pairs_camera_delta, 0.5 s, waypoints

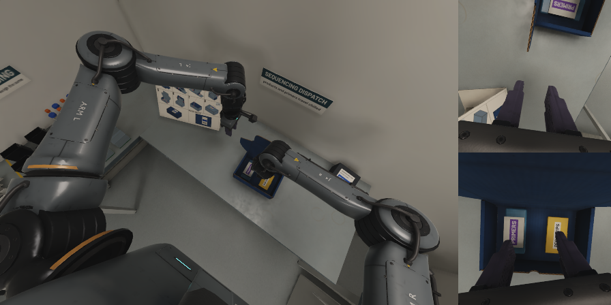R 157 74 732, 16 12 98, 95 26 -18, 59. L 9 -105 707, 0 39 92, -51 79 -33, 32. Base. Camera 1664, 0 -39 -92

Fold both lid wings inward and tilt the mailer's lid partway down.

R: position x=+94 y=+14 z=-81 rotation rx=-8.6 ry=-8.8 rz=-33.3 grip=-6 | L: position x=+25 y=+5 z=-5 rotation rx=+0.0 ry=+0.1 rz=+0.2 grip=+5
